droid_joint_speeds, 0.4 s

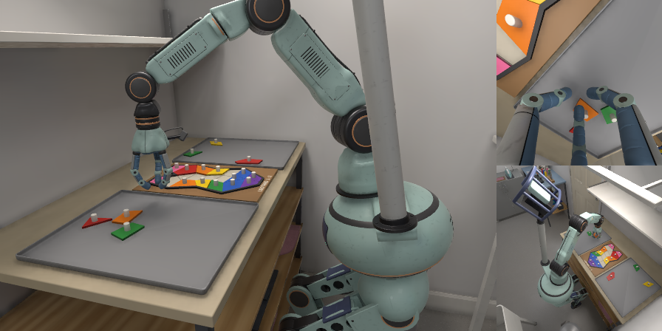R joints -21 23 91 -4 56 -82, 474 189 79, 0 1 -100, -28 96 1, 27, tips 0 -22 147, 19 11 147, -19 11 147. Torso joints 154. Base. Camera -13 917 404, 28 -90 -33, -96 -28 -4

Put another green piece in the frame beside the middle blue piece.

[-0.38, 0.31, -0.43, -0.10, 0.15, 1.12, 0.81, 0.000, 0.000, 0.000, 0.000, 0.000, 0.000, 0.000, 0.000, 0.000, 0.000, 0.000, 0.000, 0.000]
